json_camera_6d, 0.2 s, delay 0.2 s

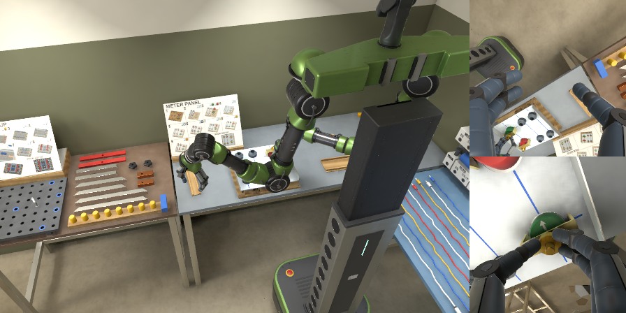R 247 36 1881, 2 73 68, 98 11 -15, 17, tips 0 -17 143, 12 14 145, -12 20 147. L -167 107 1424, 2 74 68, -89 -30 35, 64, tips 0 41 145, 12 -40 146, -12 -40 146. Base. Camera 1423, -2 -73 -68
{"right": {"position": [0.247, 0.036, 1.881], "rotation": [0.183, -0.672, 0.718, 0.983, 0.112, -0.145], "gripper": 0.017, "thumb": [0.000, -0.017, 0.143], "index": [0.012, 0.014, 0.145], "middle": [-0.012, 0.020, 0.147]}, "left": {"position": [-0.167, 0.107, 1.424], "rotation": [-0.462, 0.607, -0.646, -0.886, -0.301, 0.351], "gripper": 0.064, "thumb": [0.000, 0.041, 0.145], "index": [0.012, -0.040, 0.146], "middle": [-0.012, -0.040, 0.146]}, "base": [0.000, 0.000, 0.000]}

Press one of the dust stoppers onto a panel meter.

{"right": {"position": [0.247, 0.036, 1.880], "rotation": [0.183, -0.672, 0.718, 0.983, 0.112, -0.147], "gripper": 0.020, "thumb": [0.000, -0.019, 0.144], "index": [0.012, 0.016, 0.145], "middle": [-0.012, 0.022, 0.147]}, "left": {"position": [-0.167, 0.108, 1.423], "rotation": [-0.462, 0.607, -0.646, -0.886, -0.301, 0.352], "gripper": 0.064, "thumb": [0.000, 0.041, 0.145], "index": [0.012, -0.040, 0.147], "middle": [-0.012, -0.040, 0.146]}, "base": [0.000, 0.000, 0.000]}
